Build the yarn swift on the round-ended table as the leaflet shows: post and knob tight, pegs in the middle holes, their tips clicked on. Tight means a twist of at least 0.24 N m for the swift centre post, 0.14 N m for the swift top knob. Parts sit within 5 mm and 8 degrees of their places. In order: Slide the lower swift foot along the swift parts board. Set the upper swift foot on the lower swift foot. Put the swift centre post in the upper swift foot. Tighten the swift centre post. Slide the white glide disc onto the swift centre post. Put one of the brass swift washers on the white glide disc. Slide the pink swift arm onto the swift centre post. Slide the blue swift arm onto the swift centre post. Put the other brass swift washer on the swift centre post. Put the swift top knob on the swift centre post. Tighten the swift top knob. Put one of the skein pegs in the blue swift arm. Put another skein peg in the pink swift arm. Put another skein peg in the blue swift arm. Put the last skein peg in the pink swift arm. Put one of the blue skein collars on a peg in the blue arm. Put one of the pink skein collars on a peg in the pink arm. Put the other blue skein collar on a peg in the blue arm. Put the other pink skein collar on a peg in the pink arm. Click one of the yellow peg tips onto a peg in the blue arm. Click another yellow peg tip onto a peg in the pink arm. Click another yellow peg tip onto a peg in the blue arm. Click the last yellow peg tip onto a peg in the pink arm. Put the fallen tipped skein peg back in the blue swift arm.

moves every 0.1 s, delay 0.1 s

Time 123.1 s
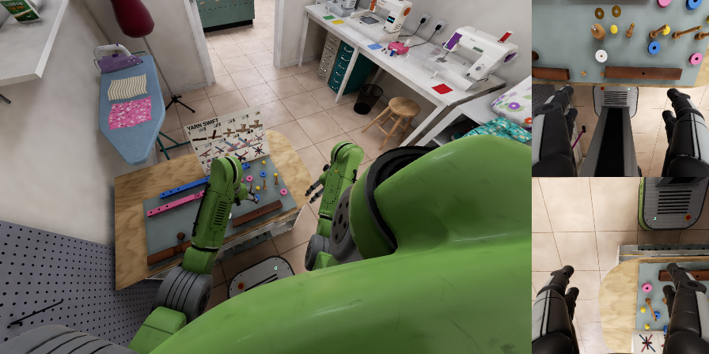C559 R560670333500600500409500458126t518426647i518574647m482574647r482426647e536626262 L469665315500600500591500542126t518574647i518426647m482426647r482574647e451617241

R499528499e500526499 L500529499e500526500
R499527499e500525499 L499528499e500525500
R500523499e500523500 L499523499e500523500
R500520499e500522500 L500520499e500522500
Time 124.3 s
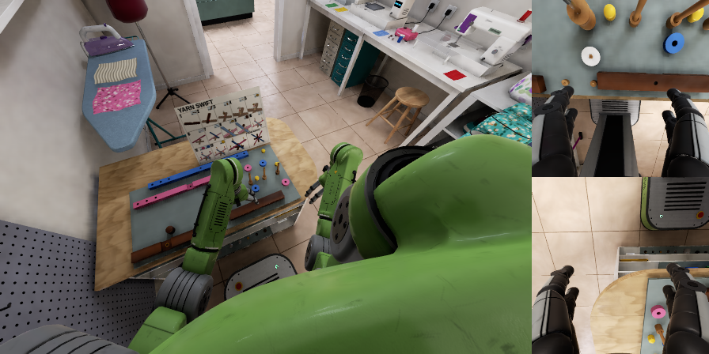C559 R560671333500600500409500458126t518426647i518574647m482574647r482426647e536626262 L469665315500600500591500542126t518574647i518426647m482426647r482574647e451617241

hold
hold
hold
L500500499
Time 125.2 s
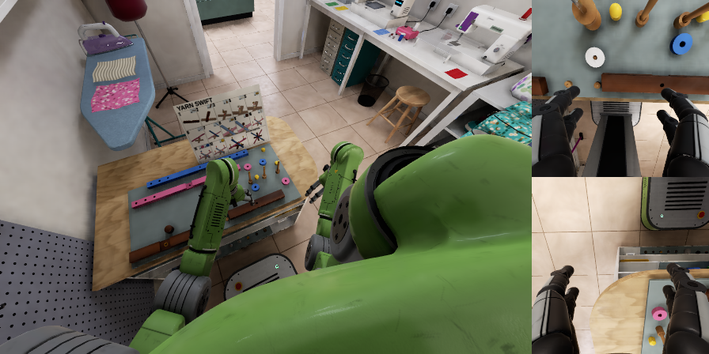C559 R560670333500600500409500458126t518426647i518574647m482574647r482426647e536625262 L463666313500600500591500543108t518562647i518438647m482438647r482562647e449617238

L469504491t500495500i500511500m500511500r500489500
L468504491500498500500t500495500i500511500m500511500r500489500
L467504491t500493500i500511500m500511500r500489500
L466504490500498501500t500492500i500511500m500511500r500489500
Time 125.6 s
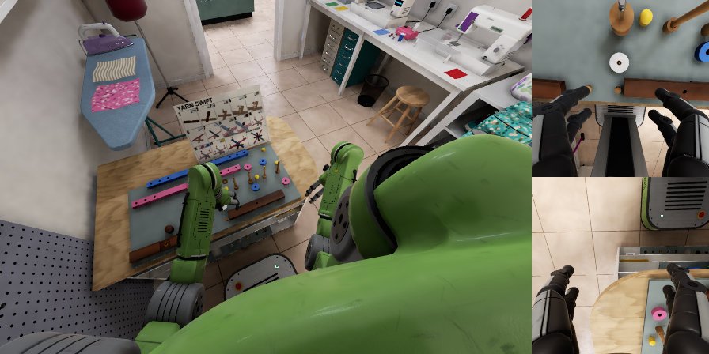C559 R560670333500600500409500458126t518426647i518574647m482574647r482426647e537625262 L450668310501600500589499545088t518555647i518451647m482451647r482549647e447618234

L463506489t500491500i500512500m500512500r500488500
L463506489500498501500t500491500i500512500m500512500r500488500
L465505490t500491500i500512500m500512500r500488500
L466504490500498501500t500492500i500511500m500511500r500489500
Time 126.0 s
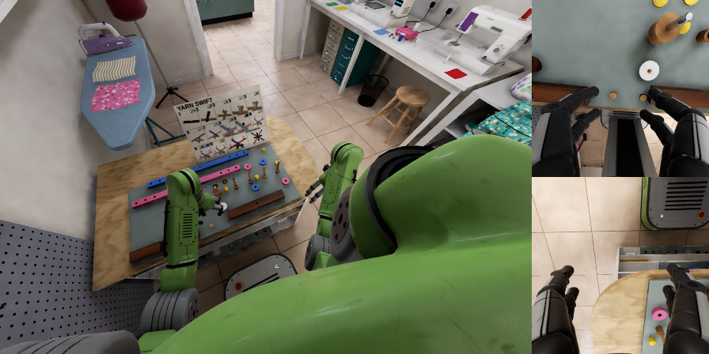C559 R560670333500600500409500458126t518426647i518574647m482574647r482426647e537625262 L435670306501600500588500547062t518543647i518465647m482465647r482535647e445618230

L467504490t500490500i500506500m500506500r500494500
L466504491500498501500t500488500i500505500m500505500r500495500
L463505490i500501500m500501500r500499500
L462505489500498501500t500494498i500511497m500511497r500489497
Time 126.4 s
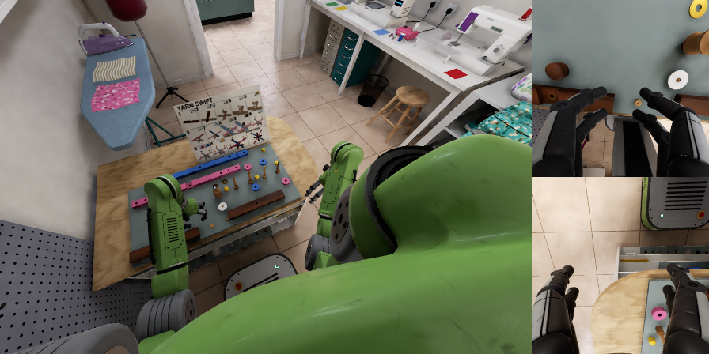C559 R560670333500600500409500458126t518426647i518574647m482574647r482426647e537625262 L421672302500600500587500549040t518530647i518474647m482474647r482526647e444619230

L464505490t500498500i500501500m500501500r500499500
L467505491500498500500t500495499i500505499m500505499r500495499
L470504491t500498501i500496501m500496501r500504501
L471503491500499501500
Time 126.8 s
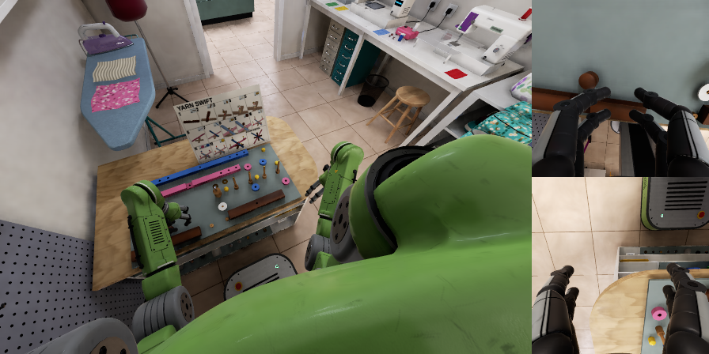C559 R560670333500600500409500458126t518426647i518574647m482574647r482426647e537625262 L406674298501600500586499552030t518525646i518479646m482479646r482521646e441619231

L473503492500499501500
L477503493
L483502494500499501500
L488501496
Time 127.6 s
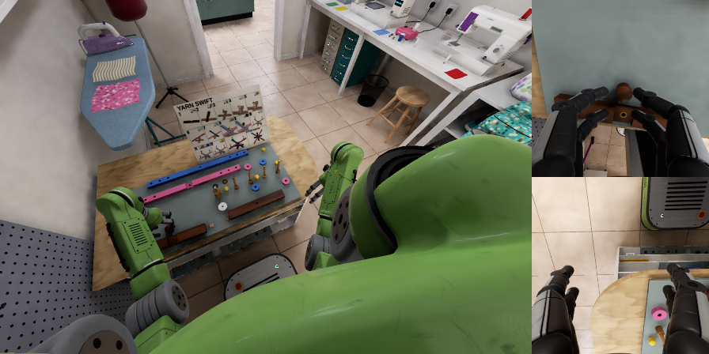C559 R560670333500600500409500458126t518426647i518574647m482574647r482426647e537625262 L393676295500600500585500553033t518525647i518476647m482476647r482524647e438619233

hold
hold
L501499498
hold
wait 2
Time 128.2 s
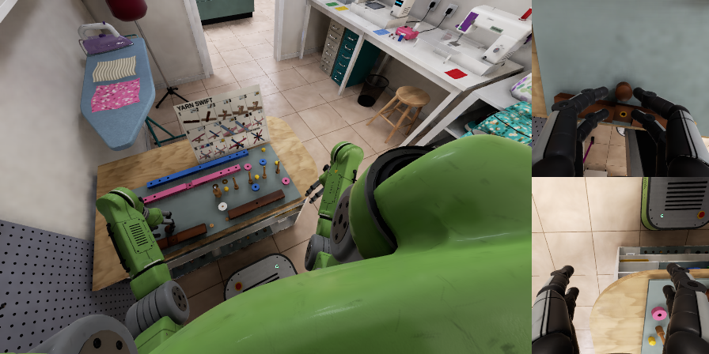C559 R560670333500600500409500458126t518426647i518574647m482574647r482426647e537625262 L393676294500600500585500553033t518525647i518476647m482476647r482524647e438619232

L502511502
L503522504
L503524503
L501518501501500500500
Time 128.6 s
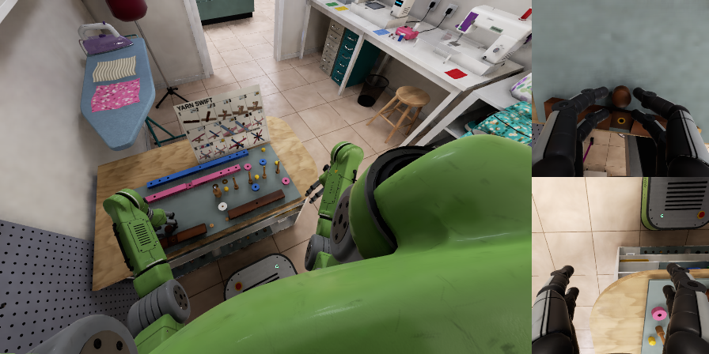C559 R560670333500600500409500458126t518426647i518574647m482574647r482426647e537625262 L394683296500600499585500553033t518525647i518475647m482475647r482524647e438621233

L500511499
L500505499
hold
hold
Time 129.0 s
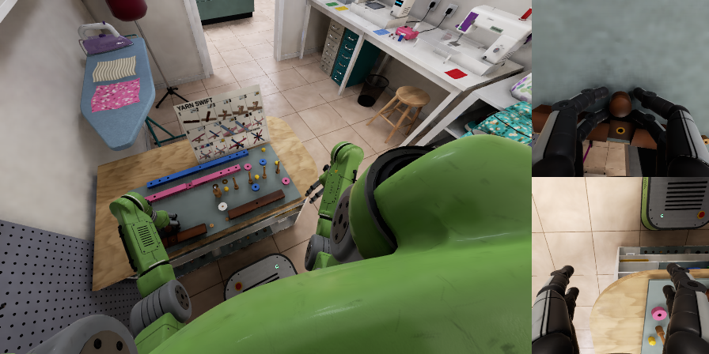C559 R560670333500600500409500458126t518426647i518574647m482574647r482426647e537625262 L394686296500600500585500553033t518525647i518475647m482475647r482524647e438622233

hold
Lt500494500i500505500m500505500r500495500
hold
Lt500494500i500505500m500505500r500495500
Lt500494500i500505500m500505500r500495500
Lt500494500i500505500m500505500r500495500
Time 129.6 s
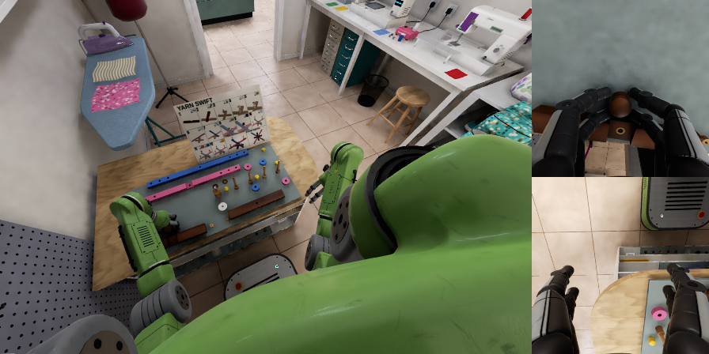C559 R560670333500600500409500458126t518426647i518574647m482574647r482426647e537625262 L394686296500600500585500553022t518518647i518480647m482480647r482520647e438623233

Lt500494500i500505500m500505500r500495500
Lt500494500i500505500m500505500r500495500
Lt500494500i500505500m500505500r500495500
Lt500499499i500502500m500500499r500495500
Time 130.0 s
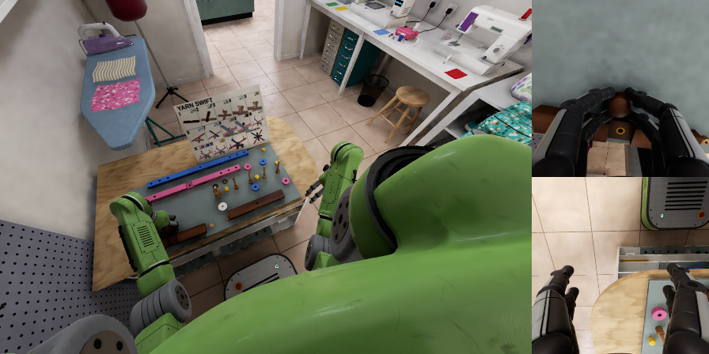C559 R560670333500600500409500458126t518426647i518574647m482574647r482426647e537625262 L394686296500600500585500553010t518511647i518486647m482486647r482514647e438622233

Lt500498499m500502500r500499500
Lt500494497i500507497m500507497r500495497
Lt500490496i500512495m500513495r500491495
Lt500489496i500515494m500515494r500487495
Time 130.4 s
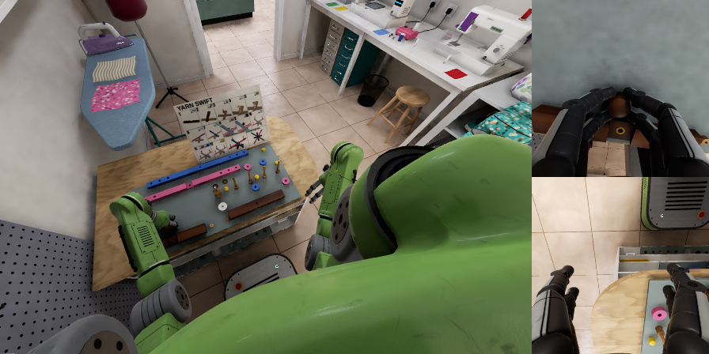C559 R560670333500600500409500458126t518426647i518574647m482574647r482426647e537625262 L394686296500600500585500553005t519509646i518488646m482486647r482512646e438623233

Li500512495r500487495
L501498499500499500500t499497499i500505498m500509497r500491497
L500491499500492500500
L500484498500483500500
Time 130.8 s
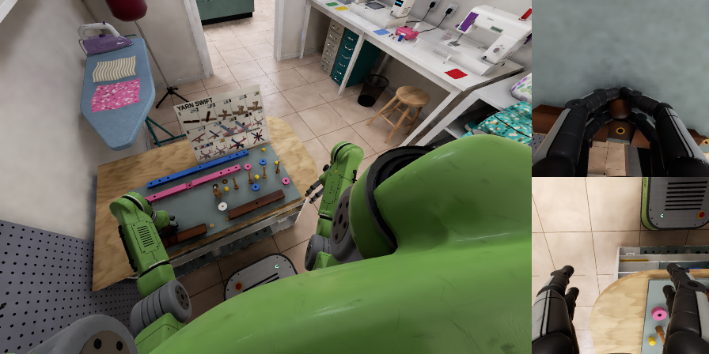C559 R560670333500600500409500458126t518426647i518574647m482574647r482426647e537625262 L394686296500600500584500554000t519505645i518492645m482487646r482512646e438622233

L499481498500474500500
L500483498500467500500t499496498m500510496r500490496
L499483498500463500500t499495498i500507497m500512496r500489496
L498484497500463500500t499494497i500508496m500513495r500487495
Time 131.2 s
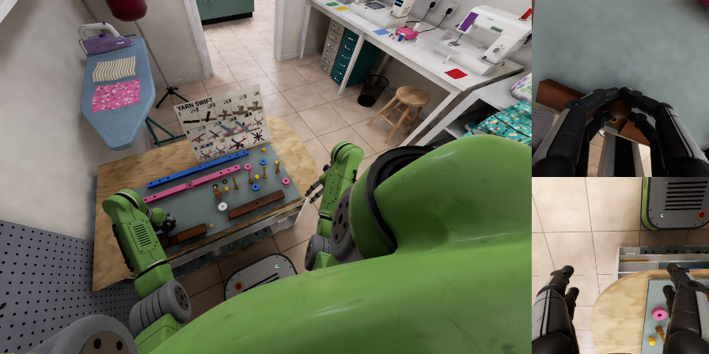C559 R560670333500600500409500458126t518426647i518574647m482574647r482426647e537625262 L394678295500600500556500583000t519505645i518492645m482487646r482512646e438622233

L498484496500463500500i500509496r500487494
L498485495500463499500m500513494
L497485494500463499500
L496485494500464500500
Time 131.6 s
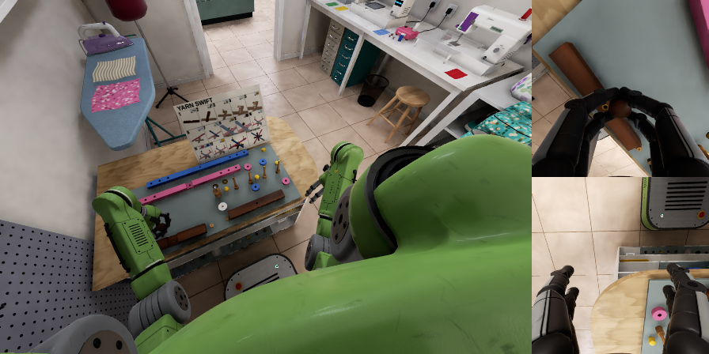C559 R560670333500600500409500458126t518426647i518574647m482574647r482426647e537625262 L393672294500600501505499600000t519505645i518492645m482488646r482512646e438621232

L496486493499464500500
L496486493499463500500
L495486492500463500500
L494487491500463500500
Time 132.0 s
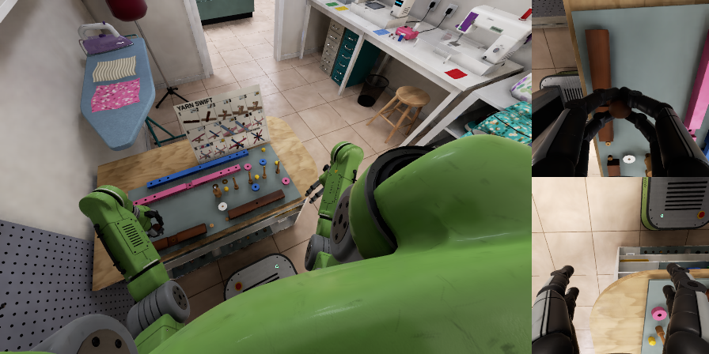C559 R560670333500600500409500458126t518426647i518574647m482574647r482426647e537625262 L391666291500600500453499588000t519505645i518492645m482488646r482512646e437621232

L494488490500463499500
L494489490500464499500
L493490490499464500500
L493490489499463500500
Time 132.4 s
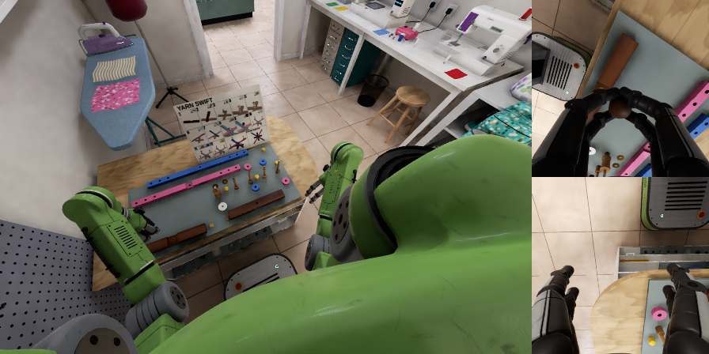C559 R560670333500600500409500458126t518426647i518574647m482574647r482426647e537625262 L388661287500600501414500552000t519505645i518492645m482488646r482512646e437621232

L492490489500463500500
L492491488500464500500
L492492488500464500500
L492492488500463500500
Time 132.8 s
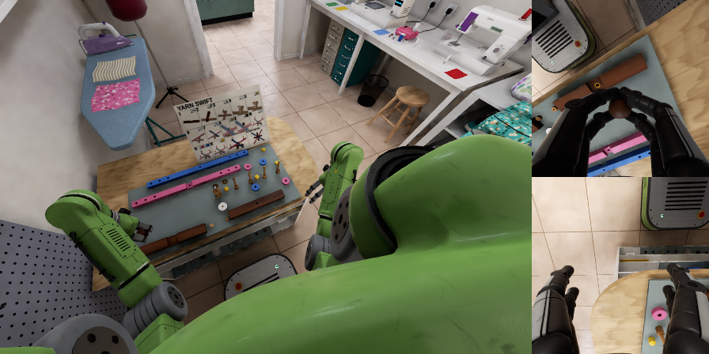C559 R560670333500600500409500458126t518426647i518574647m482574647r482426647e537625262 L385657283500600500400500500000t519505645i518492645m482488646r482512646e436621231

L492492488500463499500
L492492488500464499500
L492493487499464500500
L493493487499463500500
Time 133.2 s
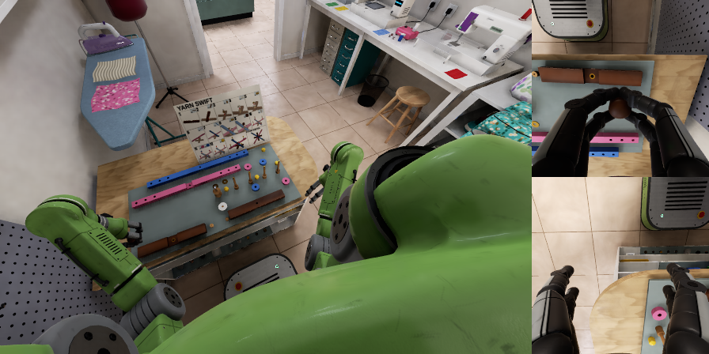C559 R560670333500600500409500458126t518426647i518574647m482574647r482426647e537625262 L381654278500600501414501449000t519505645i518492645m482488646r482512646e435619231

L492492487500463500500
L492492488500464500500
L492492488500464500500
L492493488500463500500
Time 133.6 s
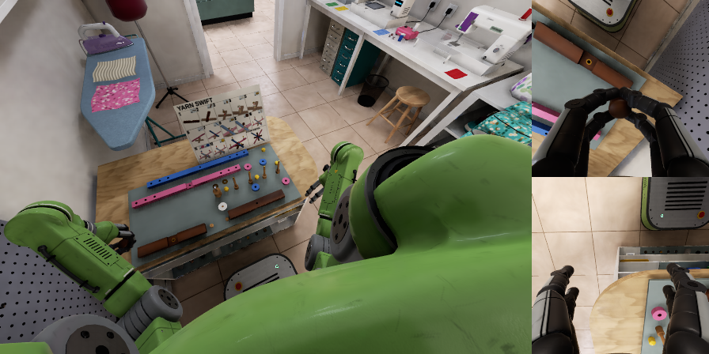C559 R560670333500600500409500458126t518426647i518574647m482574647r482426647e537625262 L378651273500600500452500412000t519505645i518492645m482488646r482512646e435616230

L492493487500463500500
L492493487499463500500
L492492488500463500500
L492492488500463500500
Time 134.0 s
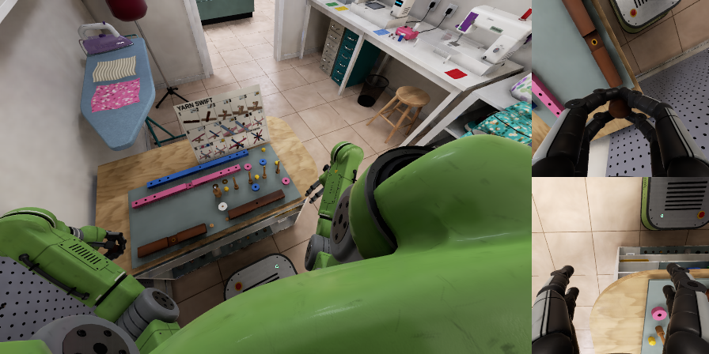C559 R560670333500600500409500458126t518426647i518574647m482574647r482426647e537625262 L374648268500600500504500400000t519505645i518492645m482488646r482512646e434613229

L493492487500463500500
L492492487500463500500
L492492488500464500500
L493493489500467500500
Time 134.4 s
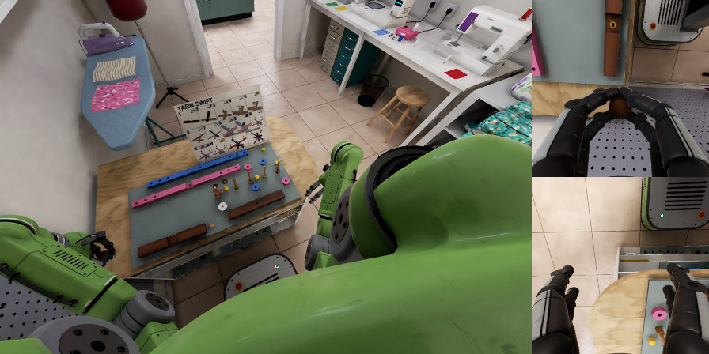C559 R560670333500600500409500458126t518426647i518574647m482574647r482426647e537625262 L371645263501600500555500416000t519505645i518492645m482488646r482512646e433610228

L496496493499479501500
hold
L500499499500499500500t499496498i500507497m500511496r500489496
Lt499497499i500505498m500509497r500491497
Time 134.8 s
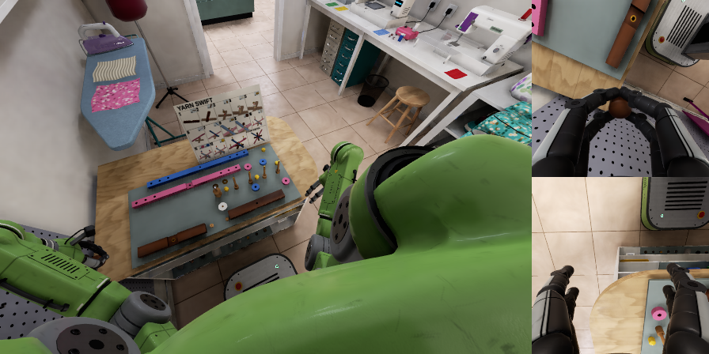C559 R560670333500600500409500458126t518426647i518574647m482574647r482426647e537625262 L369644261500600500574500433000t519505645i518492645m482488646r482512646e433609228

hold
R498499500t500503500i500498500m500498500r500502500
R488499502500497500500t500508500i500492500m500492500r500508500
R475500506500493500500t500512500i500488500m500488500r500512500
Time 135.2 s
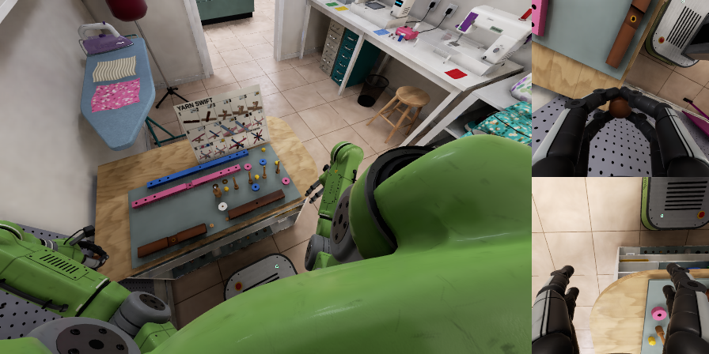C559 R559670334500600500409500458126t518428647i518572647m482572647r482428647e537625262 L369644261500600500574500433000t519505646i518492645m482487647r482512646e433609228

R462500508500489500500t500510500i500489500m500489500r500511500
R453500509500487500500t500507500i500490500m500490500r500511500
R447499508500485501500t500505500i500489500m500489500r500511500
R445500505500485501500t500505500i500489500m500489500r500511500
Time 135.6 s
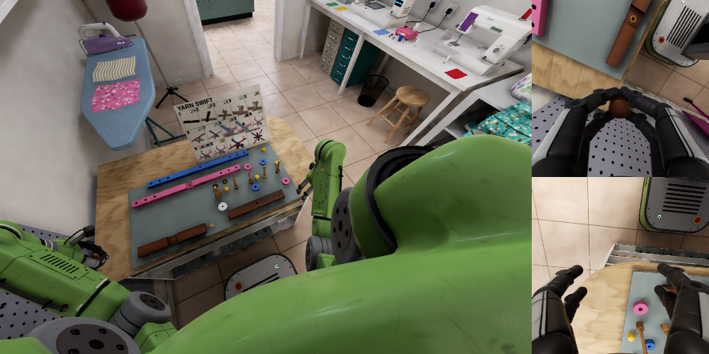C559 R542670337501600500417501444101t518441647i518558647m482558647r482443647e537625263 L369644261500600500574500433000t519505646i518492645m482487647r482512646e433609228

R444500501500485501500t500506500i500489500m500489500r500511500
R444500498501485501500t500507500i500489500m500489500r500511500
R444499495501485501500t500508500i500489500m500489500r500511500
R445499491500485502500t500509500i500490500m500490500r500510500
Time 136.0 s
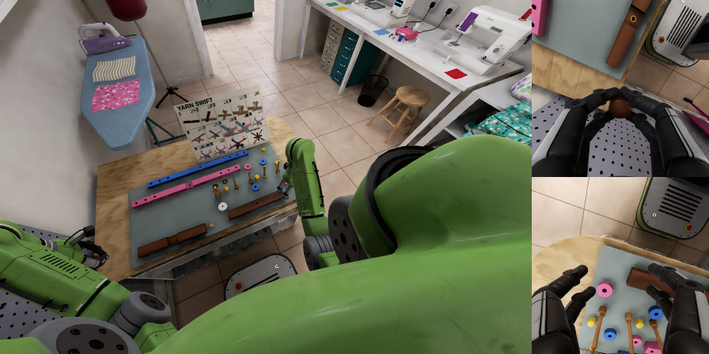C559 R519670338501600500432501427079t518449647i518544647m482544647r482457647e536626265 L369644261500600500574500433000t519505646i518492645m482487647r482512646e433609228

R446499487500485502500t500509500i500495500m500495500r500505500
R447500484500485501500t500509500i500496500m500496500r500504500
R448500481500485501500t500509500
R449499478500484501500t500505499i500488498m500488498r500511498
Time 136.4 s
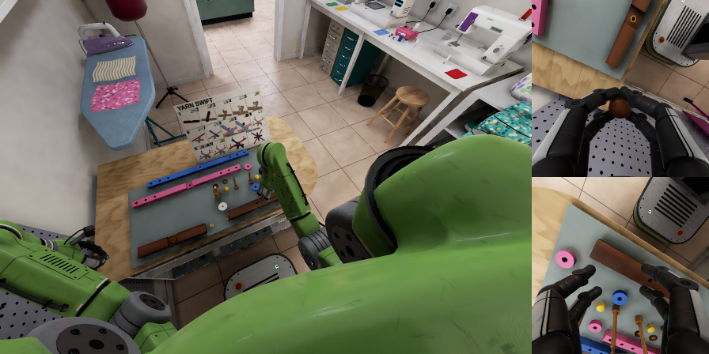C559 R496670332501600500449501414060t518460647i518536647m482536647r482464647e533626268 L369644261500600500574500433000t519505646i518492645m482487647r482512646e433609228

R450499475500484502500t500501500i500499500m500499500r500501500
R450500474499485501500t500501500i500502500m500502500r500498500
R451500474499485501500
R451499474499485501500
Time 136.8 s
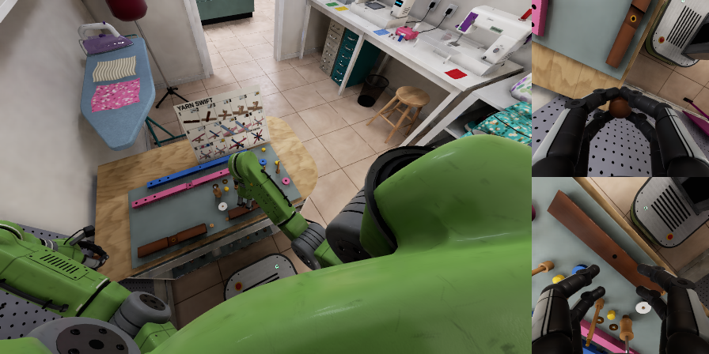C559 R475670322501600500469501405054t518464647i518534647m482534647r482466647e527626271 L369644261500600500574500433000t519505646i518492645m482487647r482512646e433609228

R451499473500485501500
R450499473500485501500
R451499474499485502500
R451499474499485502500
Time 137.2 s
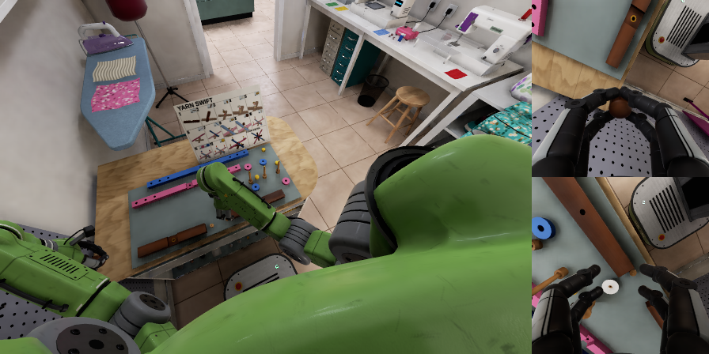C559 R454670311501600501491501400054t518465647i518535647m482535647r482465647e517625273 L369644261500600500574500433000t519505646i518492645m482487647r482512646e433609228

R451499474500485501500
R451499474500485501500
R451499473499485501500
R451500474500485502500
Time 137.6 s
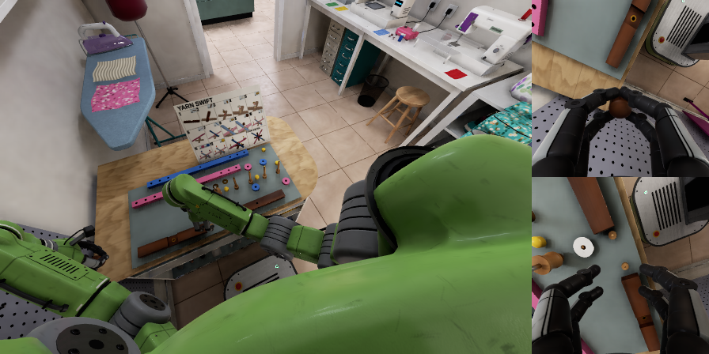C559 R434670300501600500513500401054t518465647i518535647m482535647r482465647e502622274 L369644261500600500574500433000t519505646i518492645m482487647r482512646e433609228

R454503476500485502500
R458506478500486501500
R470509484499489501500
R482511490500493502500
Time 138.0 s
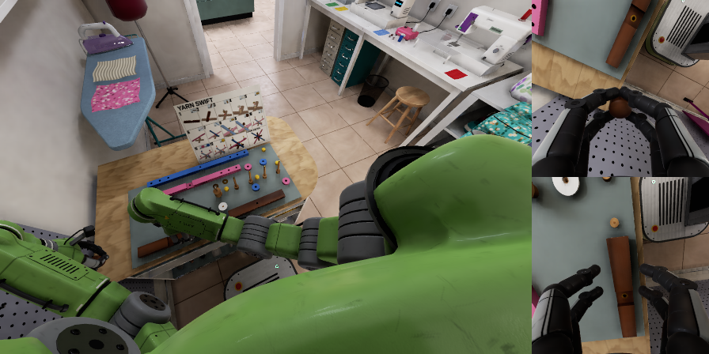C559 R415672290502600501533500406054t518465647i518535647m482535647r482465647e488617273 L370644261500600500574500433000t519505646i518492645m482487647r482512646e433609228

R493509496500496502500
R498504499
hold
R501500500
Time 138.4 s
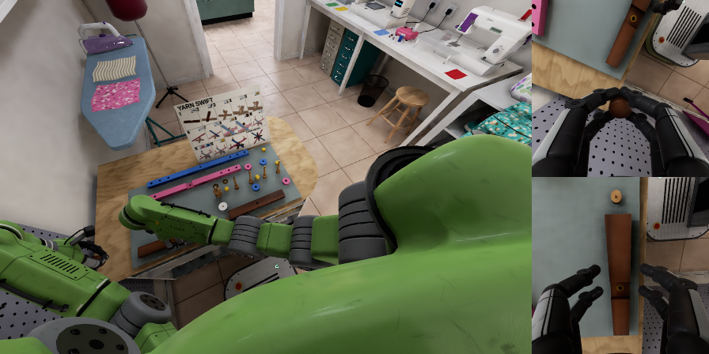C559 R411676289500600500538500407054t518465647i518535647m482535647r482465647e487617273 L370644261500600500574500433000t519505646i518492645m482487647r482512646e433609228

hold
hold
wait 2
R502499499
R502498499
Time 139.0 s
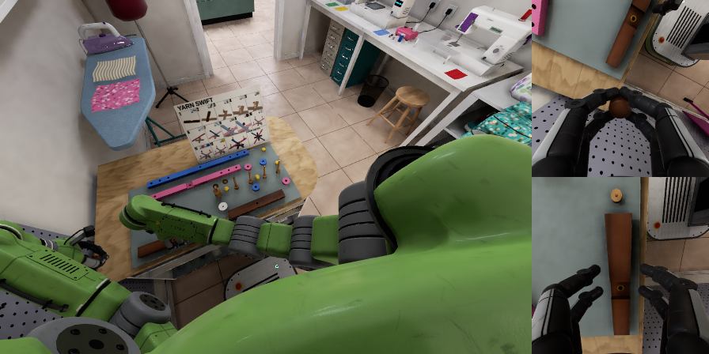C559 R411676289500600500538500407054t518465647i518535647m482535647r482465647e487618273 L370644261500600500574500433000t519505646i518492645m482487647r482512646e433609228

hold
hold
hold
R501511500
R500522501
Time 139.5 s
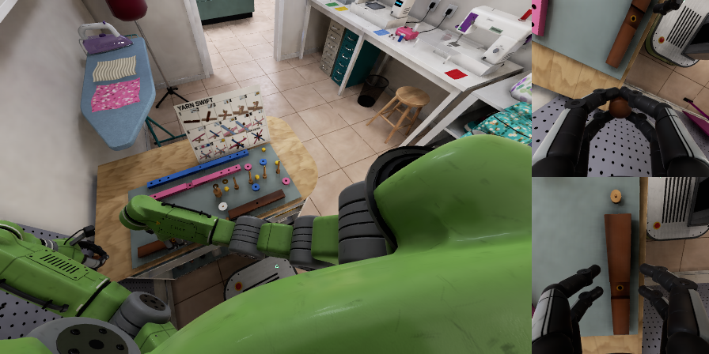C559 R411676289500600500538500407054t518465647i518535647m482535647r482465647e487618273 L370644261500600500574500433000t519505646i518492645m482487647r482512646e433609228

R500524500499501500500
R500518500
R501510500
R502505500
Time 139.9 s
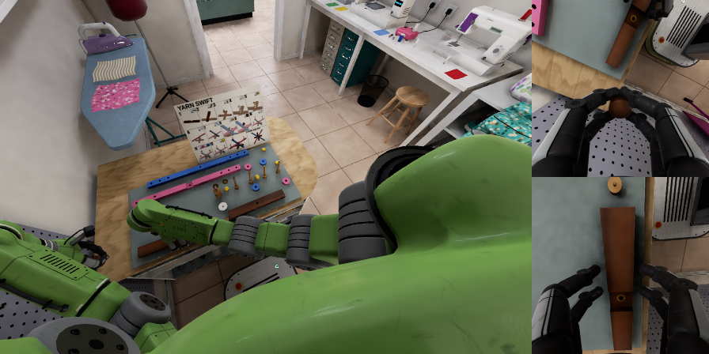C559 R411685289501600499537499407054t518465647i518535647m482535647r482465647e487619273 L370644261500600500574500433000t519505646i518492645m482487647r482512646e433609228

hold
hold
hold
Rt500505500i500495500m500495500r500505500
hold
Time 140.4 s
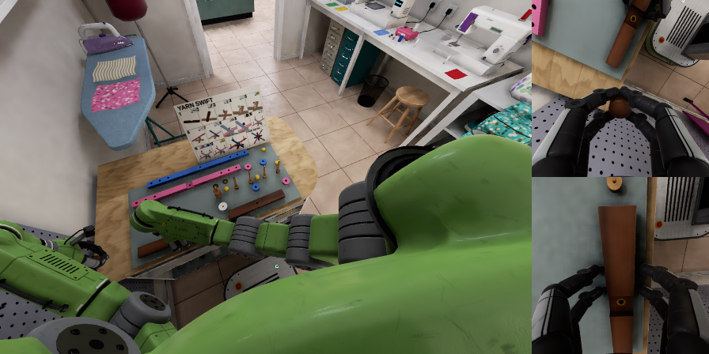C559 R411686289500600500537500407054t518465647i518535647m482535647r482465647e487619273 L370644261500600500574500433000t519505646i518492645m482487647r482512646e433609228

Rt500505500i500495500m500495500r500505500
Rt500506500i500495500m500495500r500505500
Rt500506500i500495500m500495500r500505500
Rt500506500i500495500m500495500r500505500
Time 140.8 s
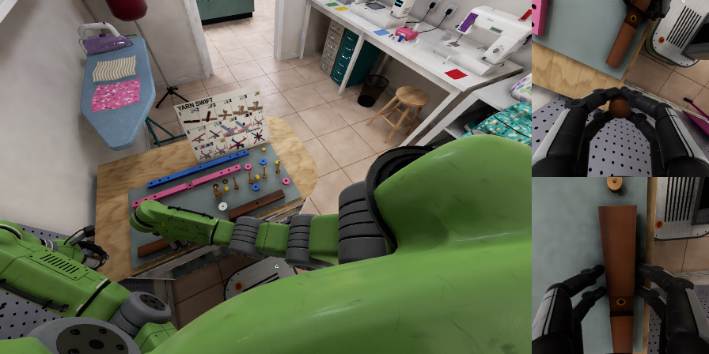C559 R411686289500600500537500407040t518472647i518529647m482529647r482471647e487619273 L370644261500600500574500433000t519505646i518492645m482487647r482512646e433609228

Rt500501500i500495500m500495500r500505500
Rt500506498i500493498m500493498r500507498
Rt500516494i500478492m500478492r500521492
Rt500526489i500466484m500465484r500534484
Rt500529488i500462482m500462482r500538482
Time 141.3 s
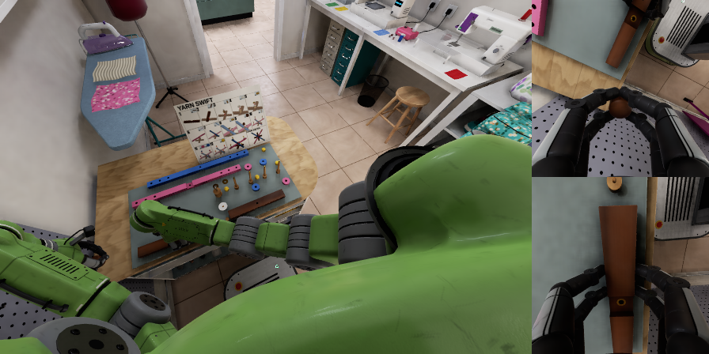C559 R411686289500600500537500407033t518476646i518525646m482525646r482476646e487619273 L370644261500600500574500433000t519505646i518492645m482487647r482512646e433609228

Rt500528488i500462482m500462482
R501498500
R501492505500499500500r500536483
R502487512
R502489523500498500500
R504496532
